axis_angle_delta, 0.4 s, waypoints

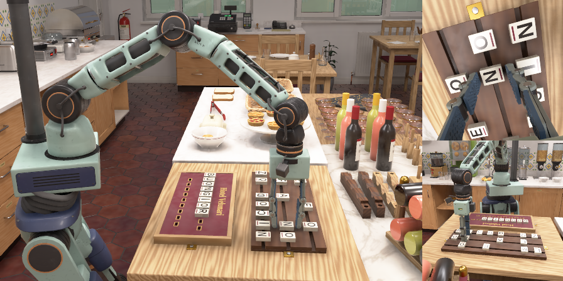R 557 -296 35, 0 0 -100, -95 30 0, 47. Base. Camera 131 -1329 629, 21 92 -33, 97 -22 -1

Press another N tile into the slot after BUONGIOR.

position: 0.0 0.0 -0.3; rotation: 0.56 -0.57 -0.60 0.3
